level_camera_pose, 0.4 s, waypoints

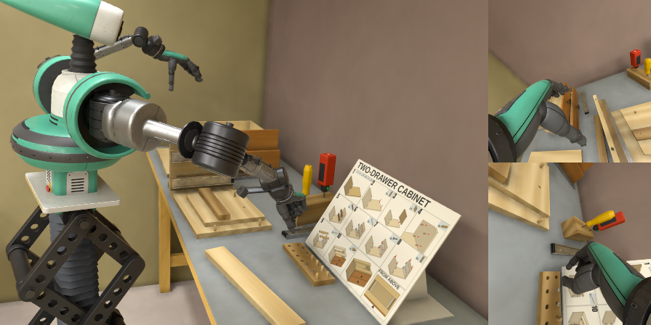R 172 571 1234, 34 94 0, 21 -8 97, 6, tips 15 31 124, 16 62 125, 6 44 75, -10 41 66, -22 39 60. L -201 232 1684, 31 95 -1, -82 26 -52, 96, tips 15 12 123, 21 -106 124, 4 -106 125, -13 -107 122, -28 -104 102. Base. Camera 646, 2 30 95, 100 -5 0
R543643558534594500521492597006t500500500i500500500m500500500r500500500l500500500 L450558671531595499418526448096t500500500i500500500m500500500r500500500l500500500 B500500500

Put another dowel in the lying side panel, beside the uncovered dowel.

R554646539534594500521492597007i500501500
